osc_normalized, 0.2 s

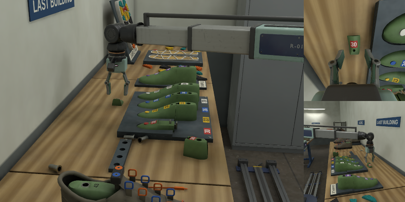R 803 -342 55, 0 0 -100, -100 1 0, 55. Camera 547 1041 517, 8 -94 -34, -100 -9 2

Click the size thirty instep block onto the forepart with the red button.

[0.000, 0.000, -0.064, 0.000, 0.000, -0.015, -0.14]
